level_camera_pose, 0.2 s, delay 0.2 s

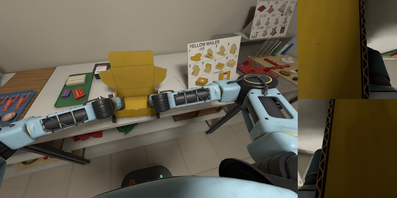R 40 469 391, -3 73 68, -100 1 -6, 11, tips 18 -14 130, 19 13 128, -19 8 129, -19 -14 130. L -188 466 366, -8 71 70, -99 3 -14, 7, tips 18 15 130, 19 -8 128, -19 -9 129, -19 13 129. Base. Head -10 50. Camera 504, 0 77 64, 100 0 0
R510617348497573568400501494011t500500500i500500500m500500500r500500500 L453616342492571570401503486007t500500500i500500500m500500500r500500500 B500500500 E500500

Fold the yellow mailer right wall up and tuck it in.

R510617349494569572400500492000t501520490i500477488m500474483r500531481 L453618343492569572401503486000t500482491i500523486m500525485r500473484
